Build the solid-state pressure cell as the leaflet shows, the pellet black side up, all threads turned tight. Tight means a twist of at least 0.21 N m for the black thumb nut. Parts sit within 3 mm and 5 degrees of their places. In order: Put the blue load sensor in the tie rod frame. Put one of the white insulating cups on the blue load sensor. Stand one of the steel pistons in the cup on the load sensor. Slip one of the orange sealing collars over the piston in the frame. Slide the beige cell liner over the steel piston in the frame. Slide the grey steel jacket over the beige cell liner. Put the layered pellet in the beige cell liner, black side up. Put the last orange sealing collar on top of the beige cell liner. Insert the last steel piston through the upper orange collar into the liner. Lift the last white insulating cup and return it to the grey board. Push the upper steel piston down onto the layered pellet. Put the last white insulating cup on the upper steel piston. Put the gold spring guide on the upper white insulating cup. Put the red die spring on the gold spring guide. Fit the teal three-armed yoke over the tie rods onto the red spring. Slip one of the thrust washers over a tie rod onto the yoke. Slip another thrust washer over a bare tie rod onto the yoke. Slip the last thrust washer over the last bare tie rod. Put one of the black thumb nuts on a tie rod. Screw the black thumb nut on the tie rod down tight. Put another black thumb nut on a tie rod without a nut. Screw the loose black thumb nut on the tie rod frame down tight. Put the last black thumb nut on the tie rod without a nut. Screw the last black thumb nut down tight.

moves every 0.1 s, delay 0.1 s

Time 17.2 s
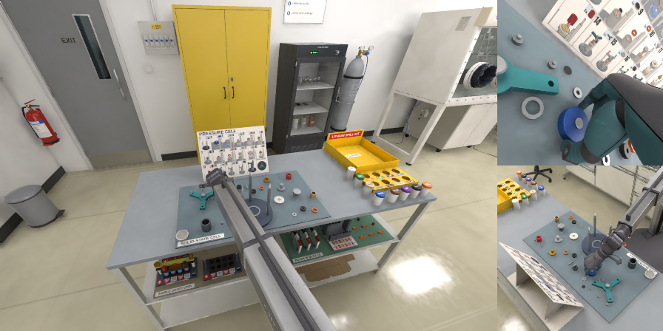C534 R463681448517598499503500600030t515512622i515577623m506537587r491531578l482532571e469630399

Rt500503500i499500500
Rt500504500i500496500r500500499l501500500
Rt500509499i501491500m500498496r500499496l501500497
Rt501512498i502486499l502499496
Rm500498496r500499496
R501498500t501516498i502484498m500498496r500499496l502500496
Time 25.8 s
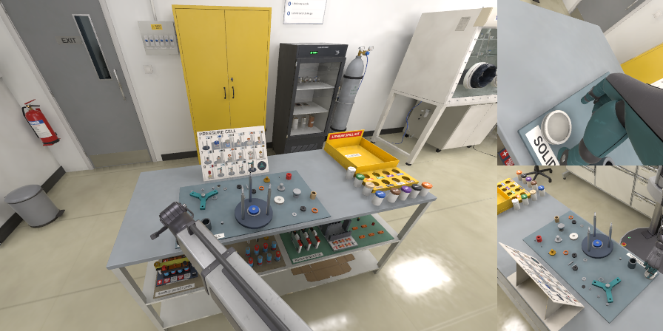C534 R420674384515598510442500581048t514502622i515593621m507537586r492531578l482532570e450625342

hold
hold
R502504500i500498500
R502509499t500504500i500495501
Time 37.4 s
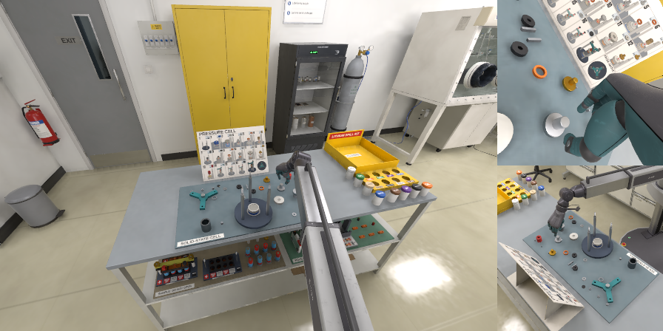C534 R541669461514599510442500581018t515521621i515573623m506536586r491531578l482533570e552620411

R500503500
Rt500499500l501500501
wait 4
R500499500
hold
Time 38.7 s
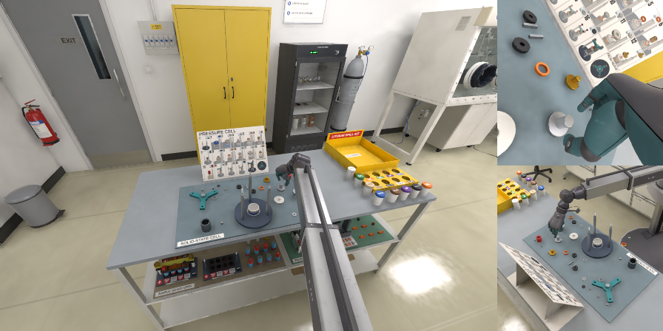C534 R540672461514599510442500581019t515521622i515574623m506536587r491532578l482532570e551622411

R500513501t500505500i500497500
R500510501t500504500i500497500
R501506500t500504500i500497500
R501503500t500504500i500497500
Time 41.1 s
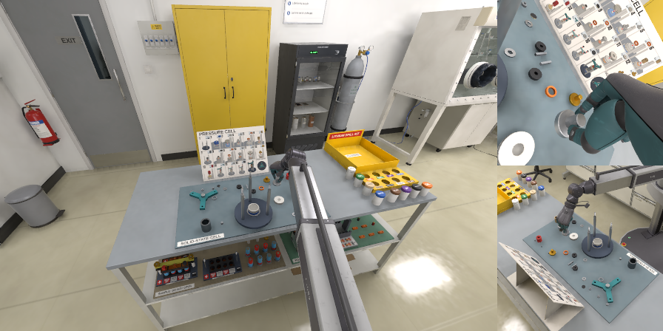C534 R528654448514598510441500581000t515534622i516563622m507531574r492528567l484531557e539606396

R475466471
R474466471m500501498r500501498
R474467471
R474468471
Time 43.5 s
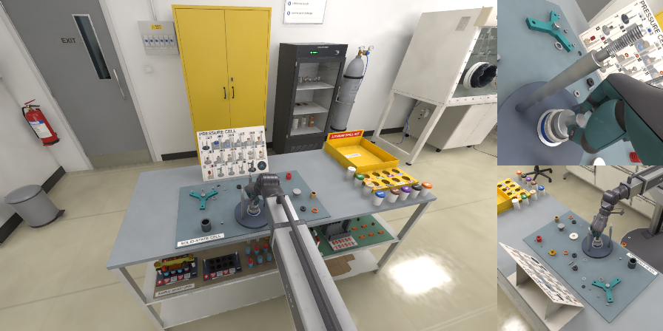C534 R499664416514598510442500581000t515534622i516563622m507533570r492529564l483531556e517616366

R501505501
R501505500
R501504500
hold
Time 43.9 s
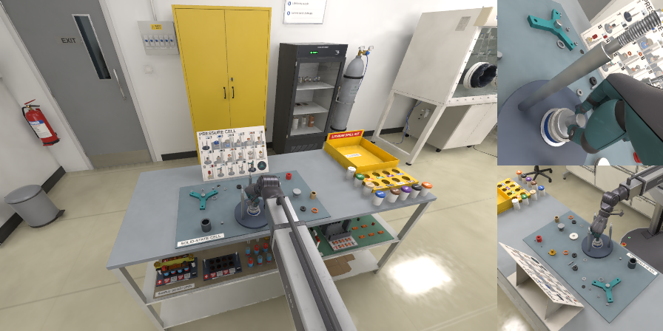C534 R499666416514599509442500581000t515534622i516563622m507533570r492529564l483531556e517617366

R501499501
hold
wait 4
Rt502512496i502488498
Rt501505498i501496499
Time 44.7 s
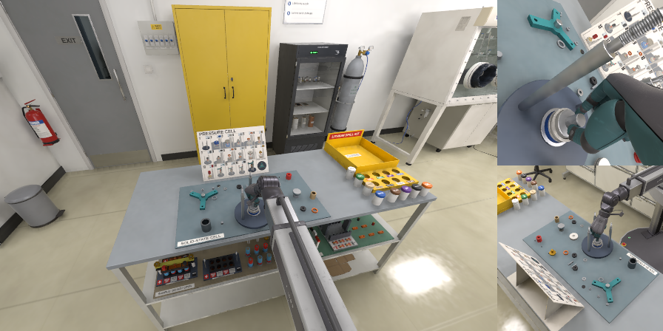C534 R499666416514599509442500581000t516534622i516563622m507533570r492529564l483531556e517617367

R501499501t500499500i500500499r500500499l500500499
R501497501i500501500r500500501l500500501
R501488500r499500500l500500501
R501478500t500500499i500501500r499500500l500500501
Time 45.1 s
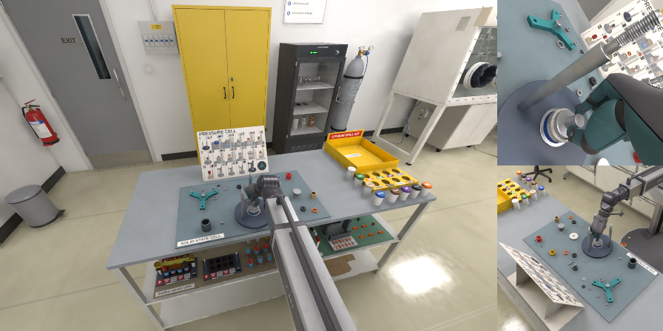C534 R499664416514599509442500581002t516532622i516565623m507533570r492529565l483531556e517615367

R501466500t500498500i500502500r500500499
R501456501t500496500i500503500m500500504r500500503l500500502
R501451501t500495500i500504500m500501507l500499506
R501450501m499502512r500502510l500500510
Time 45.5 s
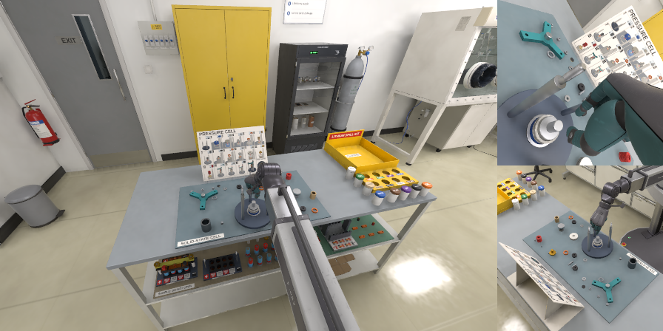C534 R499646416514599509442500581006t515529622i516567623m507533573r492529567l482531558e517601367

R501451501i499501500m499502507l500500506
R501456501m499503508l500502508
R501467500m500501505r499501504
R501477500m500501505l500501505
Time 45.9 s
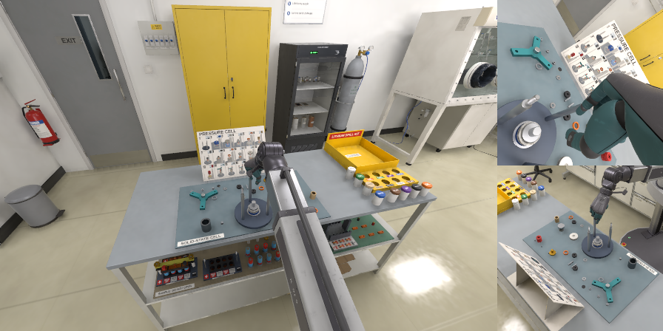C534 R499627416514599509442500581010t515527621i515568623m506535583r492531576l482532568e517585368

R501489501
Rm500501502r500500501
hold
hold
hold
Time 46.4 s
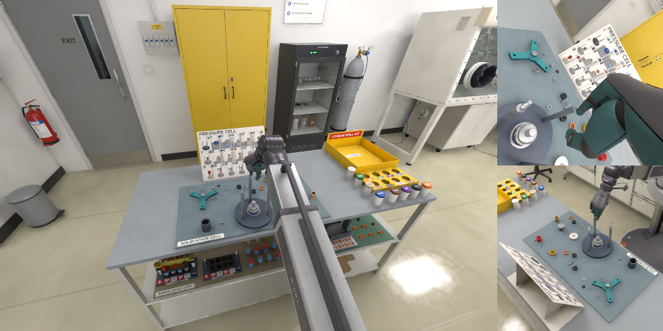C534 R499624416514599509442500581010t515527621i515568623m506536586r491531578l482532570e517582368

R502500501
R502501501
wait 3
Rt499498501i500502500
Rt499491502i499511500
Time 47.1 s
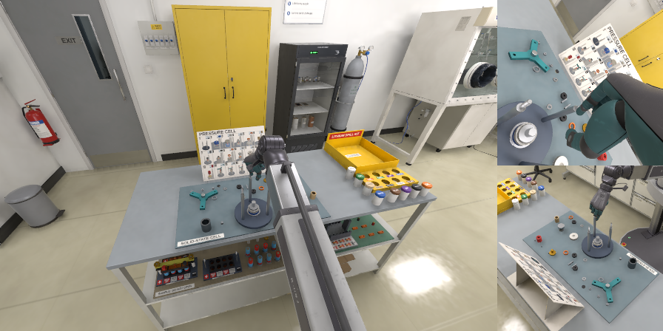C534 R500625416514599509442500581012t515526622i515569623m506536587r491531578l482532570e517583368

Rt499478503i500523499
Rt500470500i501530496
Rt500472498i501525495
hold
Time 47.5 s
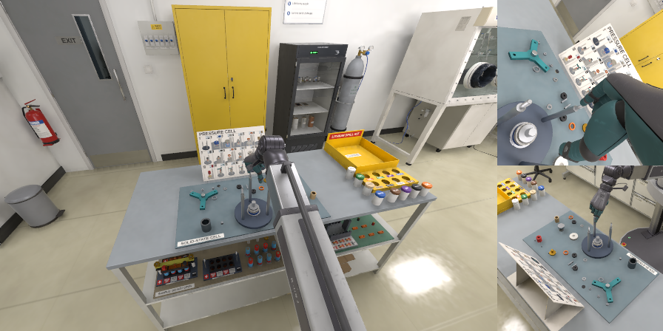C534 R500625416514599509442500581053t515499623i515598620m506536587r491531578l482532570e517583368

hold
hold
hold
R505499512t500505500i500497501
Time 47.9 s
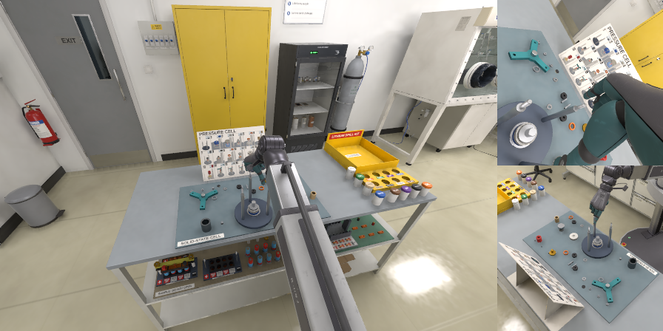C534 R500625416514599509442500581064t514491622i515603618m506536587r491531578l482532570e517583368

R508501525500499500500t500508500i500494502
R510513534500496500500t500511500i500491503
R511527537501493500500t501510499i500490502
R511535537501491501500t501511493i500490498
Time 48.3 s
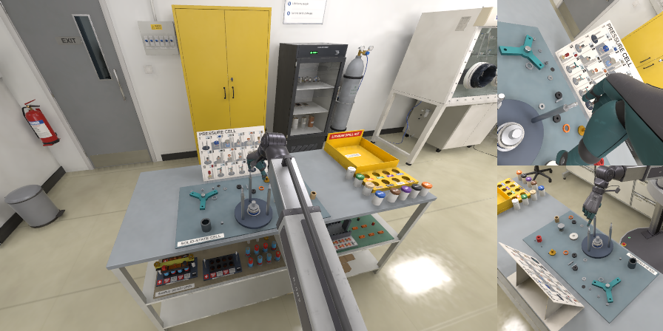C534 R503630429513599510437500578049t515502622i515595621m506536587r491531578l482532570e521587381

R511538535501491501500t501511487i500490492
R511540533501491501500t500510487i500490487
R510542533501491501500t500509490i501490486
R510541532501491500500i501491491
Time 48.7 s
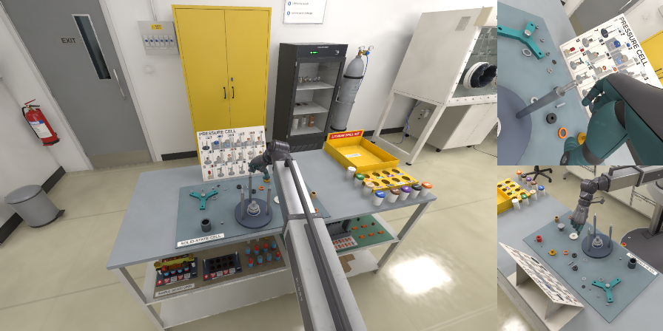C534 R507650446510599513426499567027t516516607i516580608m506536587r491531578l482532570e527602397

R510541532501491500500t501505497i501496495
R510541531501491501500t501503499i501497499
R510541530501491501500t500504499i500498499m500500499r500500499
R508541527501492500500t500501500i500499500m500500501
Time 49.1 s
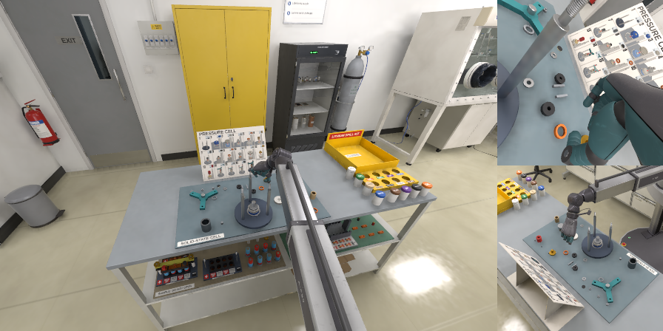C534 R511666458508599515418498557021t517520606i517576605m506536586r491531578l482532570e533618413

R506539522501494500500t500503499i500497499m500500499
R504531512t500499500i500499500m500500501
R503522505500499500500
R501511501t500499500i500501500
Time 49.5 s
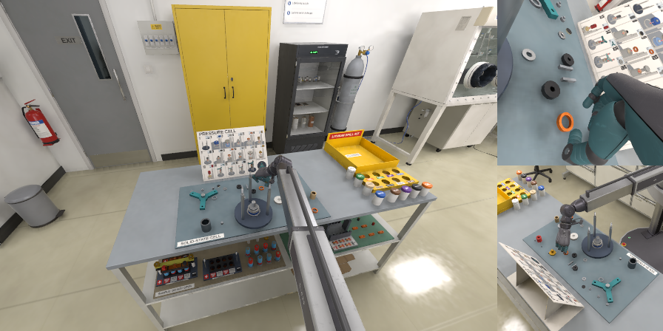C534 R512680464507598516415498552019t516521605i517575605m506536587r491531578l482532570e536630420

R501503500
hold
hold
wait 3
R500499500
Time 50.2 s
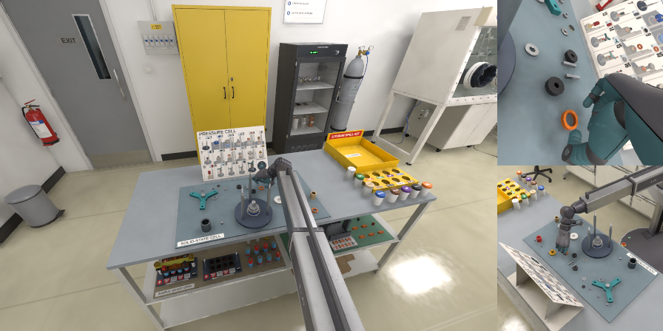C534 R512681464507598516415498552020t516521605i517575605m506536587r491531578l482532570e536631420

hold
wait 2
R501501500
R501503499
R500504499
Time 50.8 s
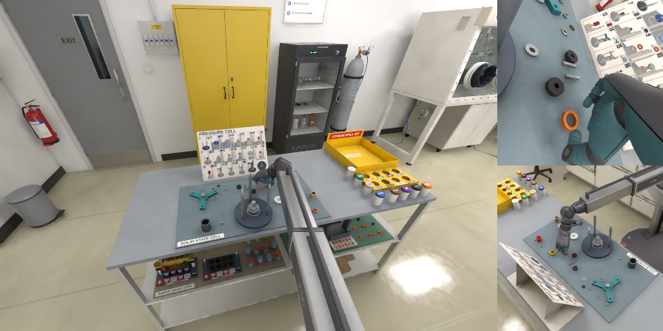C534 R512682464507598516415498552020t516521605i517575605m506536587r491531578l482532570e536631420

R500505500
R500505500
R501505500
R501505500
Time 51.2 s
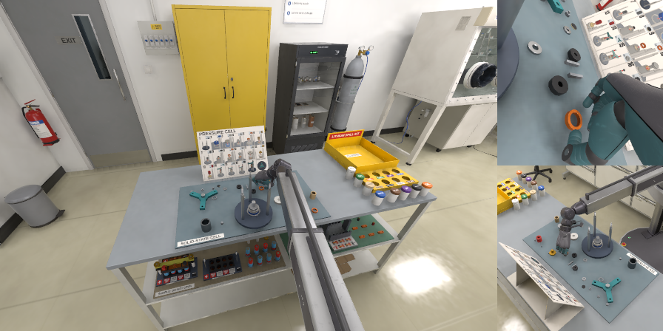C534 R512684464507598516415498552020t516521605i517575605m506536587r491531578l482532570e535633420

R501505500
R501505500
R501505500
R501505500
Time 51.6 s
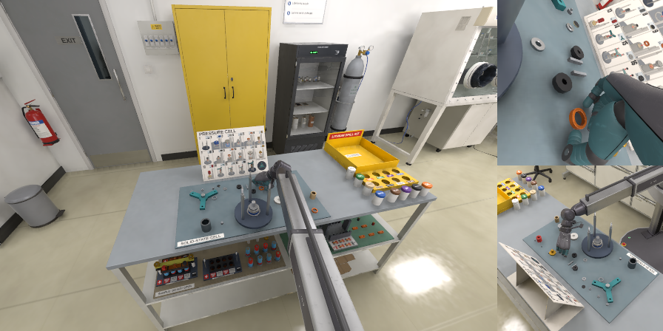C534 R512686464507598516415498552020t516521605i517575605m506536587r491531578l482532570e536635420

R500505500
R501500500
Ri500500501
hold
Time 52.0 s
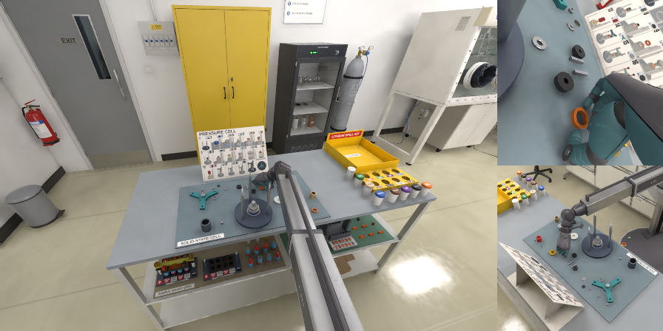C534 R512686464507598516415498552020t516521605i517575605m506536587r491531578l482532570e535635420

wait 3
R500500501t501502499i500497500
Rt501504499i501495500
Rt501505499
R501501500t501505500i501495500
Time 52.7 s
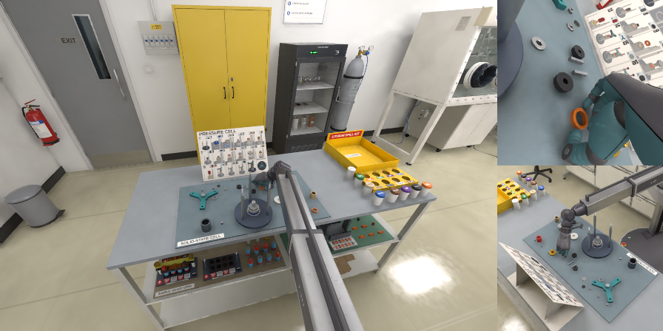C534 R512686464507598516415498552015t517524604i517572605m506536587r491531578l482532570e535635420

Rt500503500i500495500
Rt500502500
Rt500502500i500495500
Rt500502500i501495500
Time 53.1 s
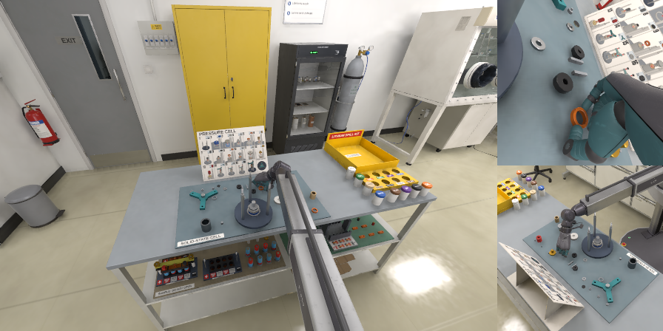C534 R512686464507598516415498552011t517527604i517570605m506536587r491531578l482532570e535635420

Rt500498499i500499499
Rt500501499i501496498m500499497r500499497l501500499
R502501500m500498496r500499496l501499497
Rt500503499m500498496r500499496l502499496
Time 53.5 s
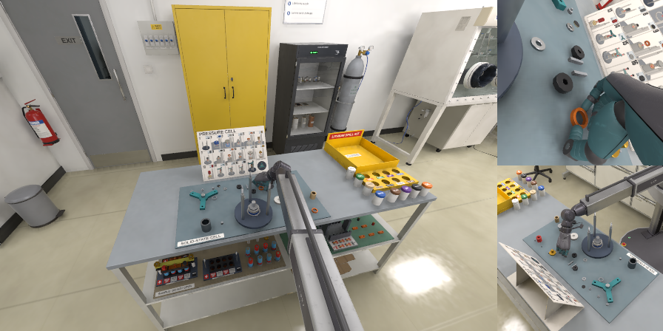C534 R512686464507598516415498552010t517527604i518569605m506536586r491531577l482532569e536635420

Ri500496499m500498496r500499496l502499496
Rt500503499m500498496r500499496l501499496
Rm500498496r500499496l501500497
R501496500t500502500i500498500m500499496r500499496
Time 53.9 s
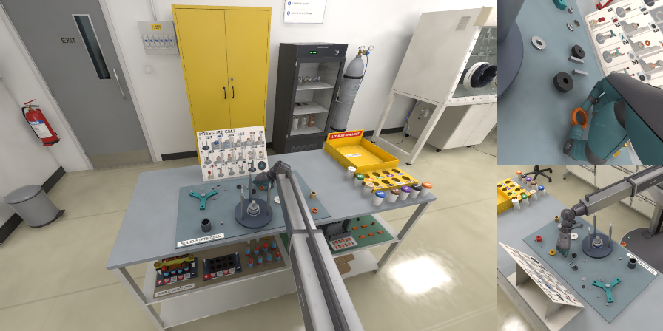C534 R512686464507598516415498552008t517527604i518568605m506533581r492530573l483530564e536635420

R500486498500501500500r500500496l500501499
R499475494500503501500m500501498r500500497l500501500
R497465486500507501500m500501500r500500498l500501501
R495459479500511500500
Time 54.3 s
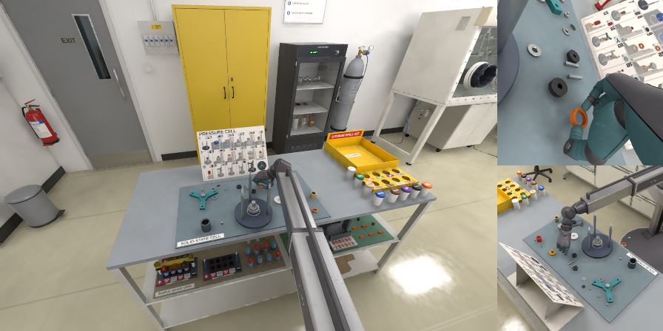C534 R512679462507599516417497555008t517527604i517568605m507533577r492530570l483531562e534627415

R494458474500513500500
R493459472500514500500
R493460472500514500500t501503499i501497499r500500499
R494460471500515500500i501496499
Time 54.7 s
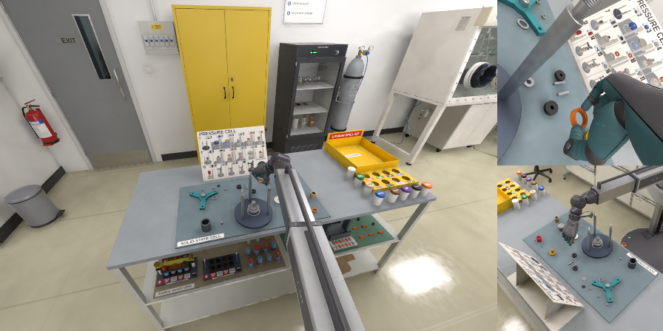C534 R509658449511598514431497573008t517527604i517568605m507533578r492530570l483531562e528611399

R493461471500515500500m500500499r500500498
R493460471500515500500t500504498i500495498m500500498r500500497l501500500
R493461471500515500500l501500499
R493463470499514500500m500499498r500500496
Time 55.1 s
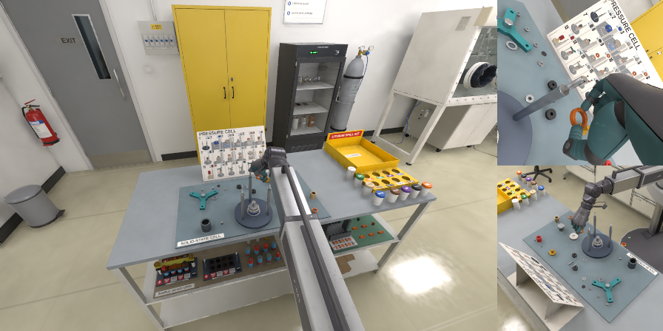C534 R506643437513598512447497585008t518527604i518567605m507534577r492530569l483531562e520597384

R492464467499514500500l501500499
R492472466500513500500
R492490466500510500500
R493511472499506500500
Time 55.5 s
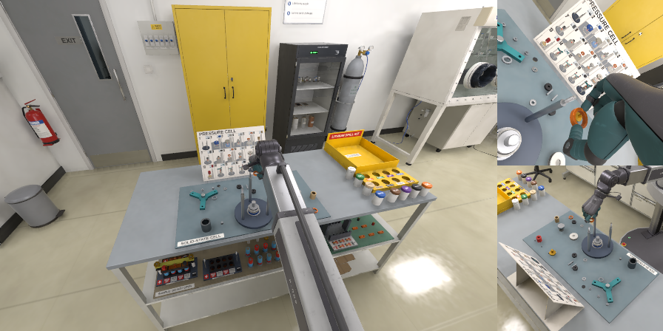C534 R502629423515598510466496594008t518527604i518567605m507533575r492530567l483531560e513588368

R497530484499503500500
R499540495
R500542500i501496499
R501542501t500503499i501497499r499500499l500500502
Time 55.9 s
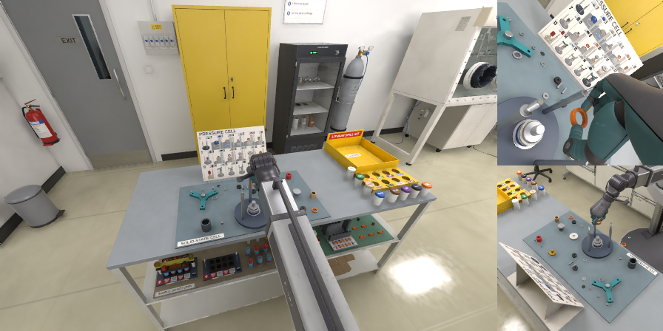C534 R500645416515598508470497595008t518527604i518567605m507533575r492530567l483531560e511601363

R501541501i501496499r499500500
R501537501t500504499r499500499
R501528500l501500501
R501517500r500500498l501500500
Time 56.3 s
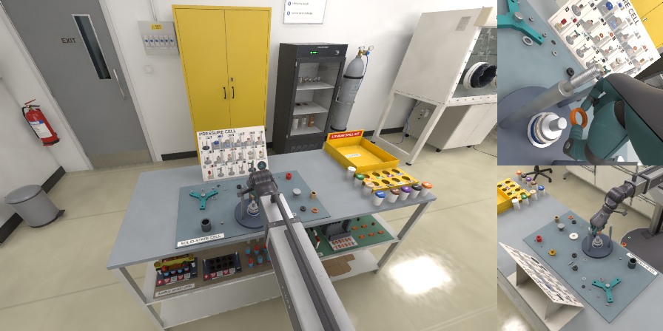C534 R500661416515598508470497595008t518527604i518568606m507533575r492529568l482531561e511614363

R501508500t500503499i500497499
R501502501m500501501r500500499l501500502
Rm500501502r500500501
Rl501500503
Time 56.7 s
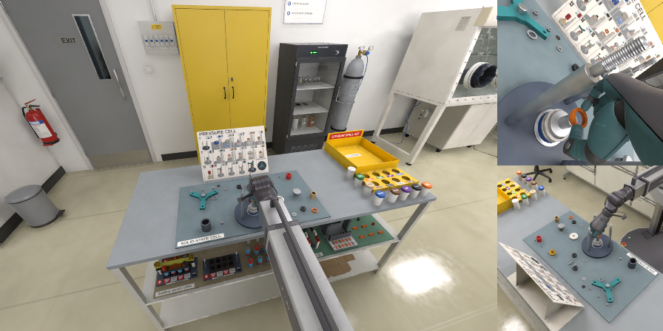C534 R500663416515598508470497595008t518527604i518568606m507533576r492529569l483531561e511615363

hold
hold
R502500501
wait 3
R501501501
R501503501
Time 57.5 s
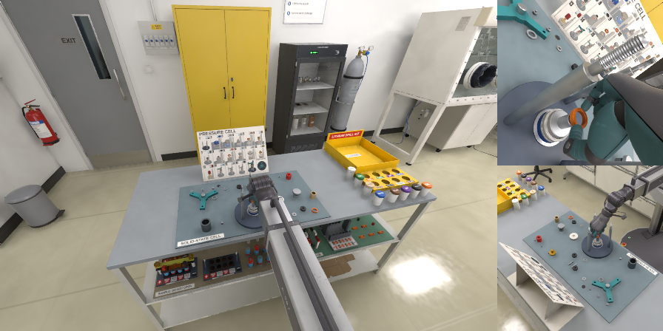C534 R501663417515598508470497595008t518527604i518568606m507533577r492529570l483531562e512616363

R500504501
R500505501
R501505501
R501505501
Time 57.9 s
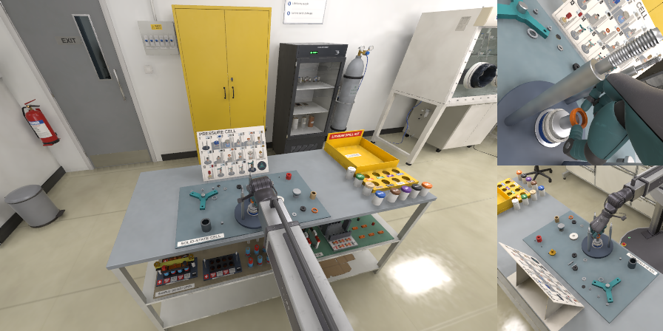C534 R500665417515598508470497595008t518527604i518568606m507533577r492529570l483531562e511617363

R501505501
R501505501
R501505501
R501505500
